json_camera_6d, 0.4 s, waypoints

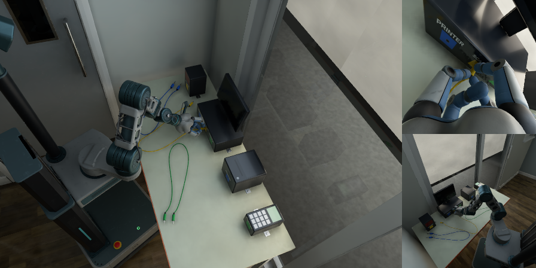R -13 -29 1561, 64 23 73, 31 80 -52, 2, tips 0 -8 156, 28 0 157, 0 13 154, 24 0 98. Base. Camera 2124, 5 -56 -83
{"arm": {"position": [-0.013, -0.029, 1.561], "rotation": [0.702, -0.556, -0.445, 0.306, 0.799, -0.517], "gripper": 0.002, "thumb": [0.000, -0.008, 0.156], "index": [0.028, 0.000, 0.157], "middle": [0.000, 0.013, 0.154], "ring": [0.024, 0.000, 0.098]}, "base": [0.000, 0.000, 0.000]}

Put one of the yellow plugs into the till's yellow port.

{"arm": {"position": [-0.015, -0.029, 1.561], "rotation": [0.701, -0.556, -0.446, 0.305, 0.799, -0.518], "gripper": 0.026, "thumb": [0.000, -0.022, 0.154], "index": [0.030, 0.000, 0.157], "middle": [0.000, 0.022, 0.153], "ring": [0.023, 0.000, 0.098]}, "base": [0.000, 0.000, 0.001]}
